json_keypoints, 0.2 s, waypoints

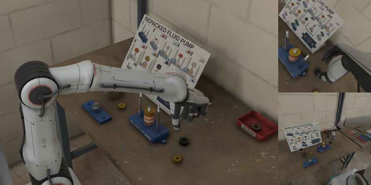R 576 19 102, 0 2 -100, 92 39 1, 48, tips 21 32 176, 34 101 178, 9 101 178, -14 57 94, -30 56 84. Base. Camera -153 -884 1104, 41 68 -60, 86 -52 0
{"arm": {"points": [575.4, 16.8, 222.2, 544.5, 5.6, 102.0, 606.6, 32.1, 102.5], "thumb": [21.3, 32.2, 176.3], "index": [33.8, 101.1, 177.8], "middle": [8.7, 101.0, 177.7], "ring": [-13.8, 56.9, 93.6], "little": [-30.5, 55.8, 84.2]}, "base": [0.0, 0.0, 0.000]}

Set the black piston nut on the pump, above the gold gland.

{"arm": {"points": [582.5, 6.7, 172.2, 551.0, -3.7, 52.1, 614.5, 18.7, 52.4], "thumb": [21.4, 31.6, 176.3], "ring": [-13.8, 56.9, 93.7], "little": [-29.8, 56.0, 83.7]}, "base": [-0.3, 0.1, 0.000]}
